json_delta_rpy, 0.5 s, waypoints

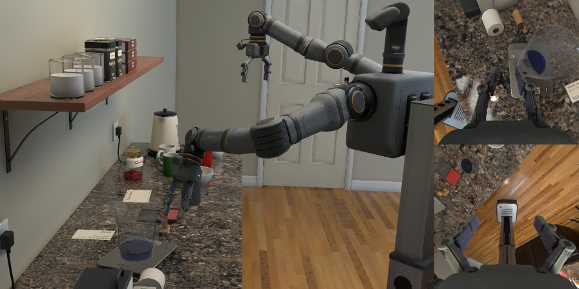R 607 22 475, 0 0 -100, 0 -100 0, 106. L 361 606 163, -19 54 -82, 91 40 6, 36. Camera -820 1540 735, 71 -66 -24, -68 -74 3

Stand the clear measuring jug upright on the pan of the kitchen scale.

{"right": {"position": {"x": -0.1, "y": 0.6, "z": 0.2}}, "left": {"position": {"x": 1.8, "y": -3.7, "z": 7.4}, "rotation": {"roll": -0.1, "pitch": 0.1, "yaw": 0.1}}}
